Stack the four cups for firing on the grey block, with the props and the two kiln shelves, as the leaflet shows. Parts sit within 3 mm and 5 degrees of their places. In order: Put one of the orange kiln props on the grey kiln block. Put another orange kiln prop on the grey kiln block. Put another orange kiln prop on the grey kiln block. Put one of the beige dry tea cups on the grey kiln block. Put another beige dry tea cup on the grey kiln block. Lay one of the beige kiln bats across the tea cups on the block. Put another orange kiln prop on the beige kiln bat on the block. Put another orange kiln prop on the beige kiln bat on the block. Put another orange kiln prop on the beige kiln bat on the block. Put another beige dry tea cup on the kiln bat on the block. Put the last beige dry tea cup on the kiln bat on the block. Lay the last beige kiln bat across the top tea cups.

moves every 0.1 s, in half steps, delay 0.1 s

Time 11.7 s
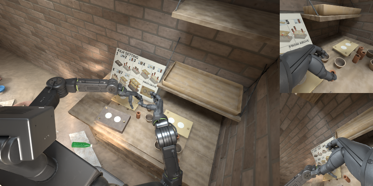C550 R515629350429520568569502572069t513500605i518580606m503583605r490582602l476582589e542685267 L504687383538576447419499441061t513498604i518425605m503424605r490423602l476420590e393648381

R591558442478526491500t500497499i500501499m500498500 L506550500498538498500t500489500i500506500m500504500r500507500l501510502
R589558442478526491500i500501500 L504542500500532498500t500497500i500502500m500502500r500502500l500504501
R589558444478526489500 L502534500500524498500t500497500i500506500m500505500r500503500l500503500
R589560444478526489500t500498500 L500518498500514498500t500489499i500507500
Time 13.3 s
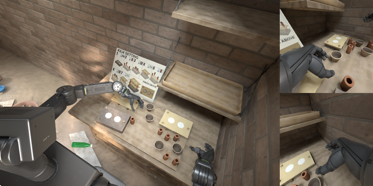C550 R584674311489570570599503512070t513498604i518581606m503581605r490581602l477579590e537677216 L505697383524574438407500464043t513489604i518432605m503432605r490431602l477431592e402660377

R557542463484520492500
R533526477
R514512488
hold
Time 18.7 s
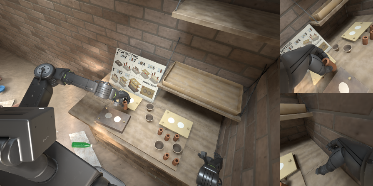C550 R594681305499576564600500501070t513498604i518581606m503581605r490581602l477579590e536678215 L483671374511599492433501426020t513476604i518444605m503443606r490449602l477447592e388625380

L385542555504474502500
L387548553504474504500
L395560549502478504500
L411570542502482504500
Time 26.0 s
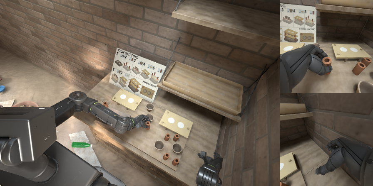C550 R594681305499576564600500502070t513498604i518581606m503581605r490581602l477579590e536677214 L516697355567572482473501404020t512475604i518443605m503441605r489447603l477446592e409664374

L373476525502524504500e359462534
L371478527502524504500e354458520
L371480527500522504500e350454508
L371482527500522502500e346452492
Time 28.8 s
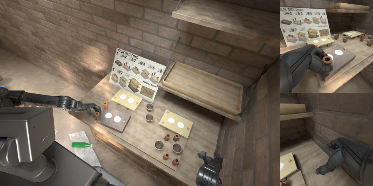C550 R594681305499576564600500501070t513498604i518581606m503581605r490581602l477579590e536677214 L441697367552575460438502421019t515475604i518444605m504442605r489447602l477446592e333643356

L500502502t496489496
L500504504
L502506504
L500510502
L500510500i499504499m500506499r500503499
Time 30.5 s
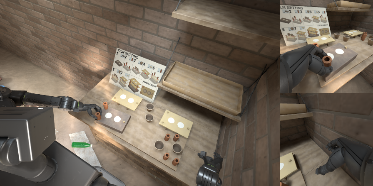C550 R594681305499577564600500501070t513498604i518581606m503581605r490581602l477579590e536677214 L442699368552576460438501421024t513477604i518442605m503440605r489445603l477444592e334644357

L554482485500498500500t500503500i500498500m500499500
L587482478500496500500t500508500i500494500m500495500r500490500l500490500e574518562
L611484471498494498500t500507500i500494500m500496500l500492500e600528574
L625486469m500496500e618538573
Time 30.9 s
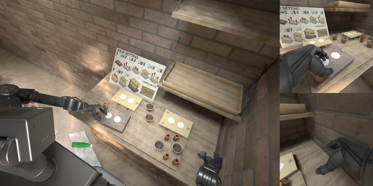C550 R593681305499577564600500501070t513498604i518581606m503581605r490581602l477579590e536677214 L452697365552576461439501421035t513484604i518437605m503435605r489436603l477434592e340645363

L627488467498494496500t500504500e628544563
L627492465498492496500l500499500e635544553
L627494465500492496500e639538543
L627494465500492498500
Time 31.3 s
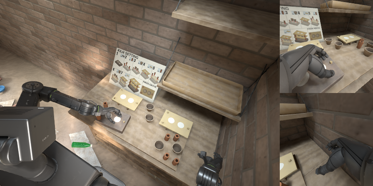C550 R594681305499577564600500501070t513498604i518581606m503581605r490581602l477579590e536677214 L478696359555574462442500418044t512489604i518433605m503432605r489432603l477430592e368654377

L627496467500492498500
L627498465498492498500e642530504
L627498467498492496500e640526493
L627498467498494496500e636520483
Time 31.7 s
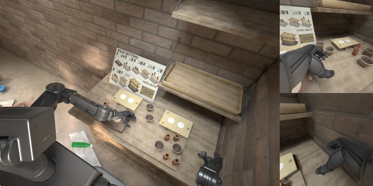C550 R594681305499577564600500501070t513498604i518581606m503581605r490581602l477579590e536677214 L499695354557573463446500416044t512489604i518432605m503432605r489432603l477430592e388658379

L627498467500494496500e629518473
L625500467500492498500e629512463
L625504467500492498500e629512451
L625506467498492498500e623510443
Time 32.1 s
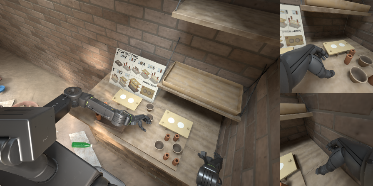C550 R594681305499577564600500501070t513498604i518581606m503581605r490581602l477579590e536677214 L522695349559572464449500414044t512489604i518432605m503432605r489432603l477430592e412661375

L621508467498494496500e614510435
L603512473500494496500e594508438
L578514480
L544510489
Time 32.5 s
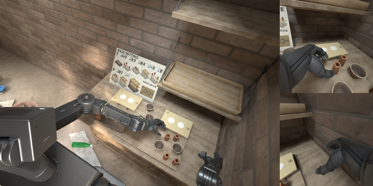C550 R594681305499577564600500501070t513498604i518581606m503581605r490581602l477579590e536677214 L544697343561571465452499413044t512489604i518432605m503432605r489432603l477430592e432662364

hold
hold
L498500500500500500500
hold
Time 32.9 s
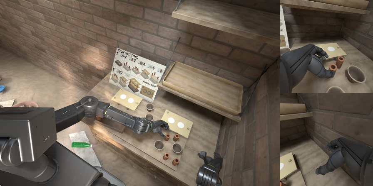C550 R594681305499576564600500501070t513498604i518581606m503581605r490581602l477579590e536677214 L548698342562571466452500412044t512489604i518432605m503432605r489432603l477430592e437663360

hold
L510514492
L520528486
L522536483
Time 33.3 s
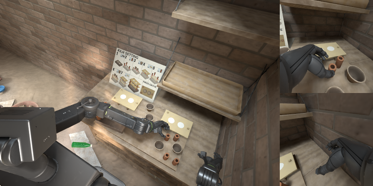C550 R594681305499576564600500501070t513498604i518581606m503581605r490581602l477579590e536677214 L549700342562571466452499412044t512489604i518432605m503432605r489432603l477430592e438663360

L514536488t500497500i500503500m500503500r501503500l500503500
L506530494t500491500i500508500m500508500r501509500l500508500
L500526496t500488500i500512500m500512500r500512500l500512500
Lt500498500i500501500m500501500r500505499l500505500
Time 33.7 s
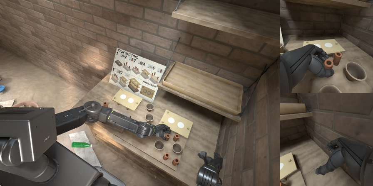C550 R594681305499576564600500501070t513498604i518581606m503581605r490581602l477579590e536677214 L552707340562571466452500412030t513482604i518440605m503439605r490440603l477438592e441667354

L498506500t501494499i499503499m500501499r500504499l500505500
Lt500498500i500504500m500504500r500502500
Lt500497500i500504500m500505500r500503500l500503500
Lt500502500i500499500m500504500
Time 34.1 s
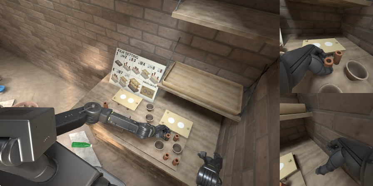C550 R594681305499576564600500501070t513498604i518581606m503581605r490581602l477579590e536677214 L552708340562571466452500412024t513479604i518442605m503442605r490444602l477442592e441668354

Lt500496500i500500499m500499500r500503500l500503500
Lt501491498i500503499m500500499
L494496500t501486497i500507499m500502499
L476486507e482490520
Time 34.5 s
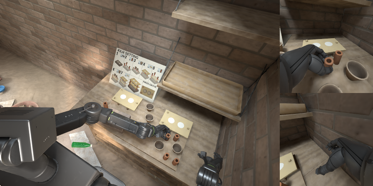C550 R594681305499576564600500501070t513498604i518581606m503581605r490581602l477579590e536677214 L552708340562571466452500412023t513478604i518442605m503442605r490447602l477445592e441668354

L454474515i499508498m500505498r500501500l500501500e465486539
L427466524502500500500i499509498m500506498e441484557
L405464530502500502500t501489497r500501500l500501500e424486566
L393466535502500502500m500505499r500501500e412484566
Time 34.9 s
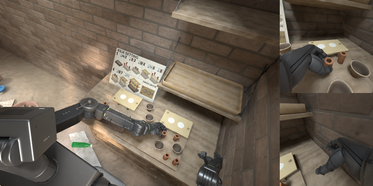C550 R594681305499576564600500501070t513498604i518581606m503581605r490581602l477579590e536677214 L543703343562571467452500412021t513477604i517443605m503443605r490448602l477446592e435666360

L389468537502500504500e407482560
L389470537e403478554
L389472537502500504500e401478548
L387476537502500504500e397474543
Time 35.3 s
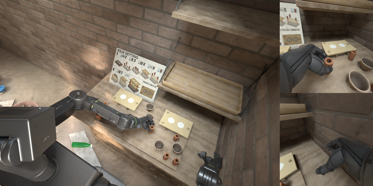C550 R594681305499576564600500502070t513498604i518581606m503581605r490581602l477579590e536677214 L524698349561573468453501412021t513477604i517443605m503443605r490448602l477446592e419663371

L387476539502502504500
L387478539502502504500
L387480539502500504500
L387484537502500504500e386472511
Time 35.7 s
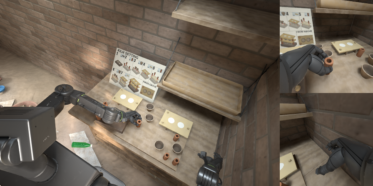C550 R594681305499576564600500501070t513498604i518581606m503581605r490581602l477579590e536677214 L504694356560574469453501412021t513477604i517443605m503443605r490449602l477446592e399659378

L391488535502500504500e388472503
L409496528e408476496
L433504522
L460504513
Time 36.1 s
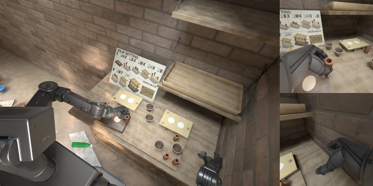C550 R594681305499576564600500501070t513498604i518581606m503581605r490581602l477579590e536677214 L486693362558576471453501412021t513477604i517443605m503443605r490449602l477446592e380655379

hold
L494500500
hold
hold
L496508498
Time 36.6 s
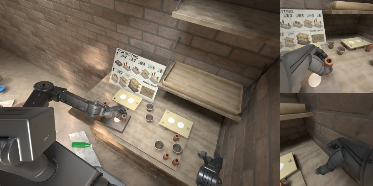C550 R594681305499576564600500501070t513498604i518581606m503581605r490581602l477579590e536677214 L483693363558576470453501412021t513477604i517443605m503443605r490449602l477446592e374654378

L496516498
L496522500
L498522500
hold
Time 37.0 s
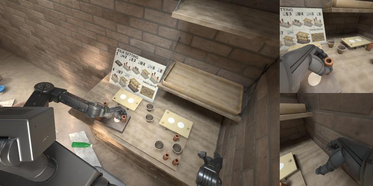C550 R594681305499576564600500501070t513498604i518581606m503581605r490581602l477579590e536677214 L483696363558576470453501412021t513477604i517443605m503443605r490449602l477446592e374656378

hold
hold
Lt500491498i500506499m500503499
Lt500497500i500502500m500501500
L498498500t500501500i500499500m500499500r500499500l500499500
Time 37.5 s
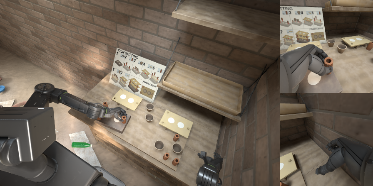C550 R594681305499576564600500501070t513498604i518581606m503581605r490581602l477579590e536677214 L483698363558576470453501412021t513477604i517443605m503443605r490449602l477446592e374657377

Lt500501500i500499500m500499500r500498500l500498500
Lt500502500i500498500m500498500r500497500l500497500
L498494498t500502500i500497500m500497500r500497500l500497500
L500472500t500506500i500494500m500494500r500493500l500493500
